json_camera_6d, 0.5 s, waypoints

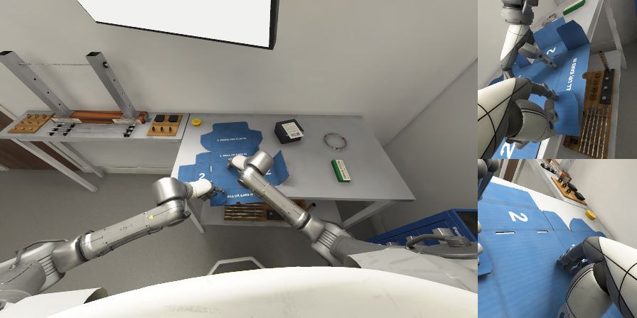R -7 76 812, -1 58 81, -65 -62 43, 104, tips 9 -9 132, 25 113 135, 6 114 135, -11 113 131. L -132 176 725, 1 60 80, -75 53 -39, 0, tips 27 -85 102, 31 -120 131, 6 -44 70, -11 -41 64. Base. Head -6 53. Camera 1489, 0 -60 -80
{"right": {"position": [-0.007, 0.076, 0.812], "rotation": [-0.756, 0.528, -0.387, -0.655, -0.620, 0.432], "gripper": 0.104, "thumb": [0.009, -0.009, 0.132], "index": [0.025, 0.113, 0.135], "middle": [0.006, 0.114, 0.135], "ring": [-0.011, 0.113, 0.131]}, "left": {"position": [-0.132, 0.176, 0.725], "rotation": [0.662, 0.597, -0.454, -0.750, 0.533, -0.393], "gripper": 0.000, "thumb": [0.027, -0.085, 0.102], "index": [0.031, -0.120, 0.131], "middle": [0.006, -0.044, 0.070], "ring": [-0.011, -0.041, 0.064]}, "base": [0.000, 0.000, 0.000], "head": [-0.109, 0.923]}

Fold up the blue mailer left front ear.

{"right": {"position": [-0.005, 0.085, 0.820], "rotation": [-0.748, 0.533, -0.395, -0.664, -0.596, 0.452], "gripper": 0.092, "thumb": [0.010, -0.006, 0.133], "index": [0.025, 0.113, 0.135], "middle": [0.007, 0.112, 0.136], "ring": [-0.011, 0.113, 0.131]}, "left": {"position": [-0.192, 0.110, 0.688], "rotation": [0.664, 0.592, -0.457, -0.748, 0.514, -0.420], "gripper": 0.000, "thumb": [0.027, -0.085, 0.102], "index": [0.032, -0.118, 0.132], "middle": [0.005, -0.044, 0.070], "ring": [-0.011, -0.041, 0.063]}, "base": [0.000, 0.000, 0.000], "head": [-0.109, 0.923]}
